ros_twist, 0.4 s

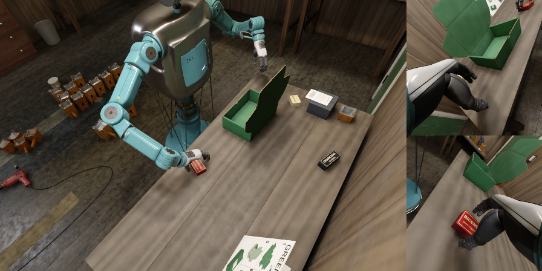R 427 -395 831, 4 10 -99, 35 93 11, 78, tips 15 1 125, 21 93 125, 4 95 125. L 366 262 933, -1 -10 -100, -85 52 -5, 63, tips 15 -8 125, 21 -86 126, 4 -85 126. Base. Camera 876 -799 1804, -43 45 -79, 79 60 -9

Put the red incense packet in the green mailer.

right_twist: {linear: {x: 0.004, y: 0.006, z: -0.022}, angular: {x: 0.00, y: 0.00, z: 0.00}}
right_gripper: {position: 0.072}
right_thumb: {thumb_x: 0.001, thumb_y: 0.011, thumb_z: 0.000}
right_index: {index_x: 0.000, index_y: -0.008, index_z: 0.000}
right_middle: {middle_x: 0.000, middle_y: -0.006, middle_z: 0.000}
left_twist: {linear: {x: 0.000, y: 0.000, z: 0.000}, angular: {x: 0.00, y: 0.00, z: 0.00}}
left_gripper: {position: 0.063}
left_thumb: {thumb_x: 0.000, thumb_y: 0.000, thumb_z: 0.000}
left_index: {index_x: 0.000, index_y: 0.000, index_z: 0.000}
left_middle: {middle_x: 0.000, middle_y: 0.000, middle_z: 0.000}
cmd_vel: {linear: {x: 0.000, y: 0.000}, angular: {z: 0.000}}
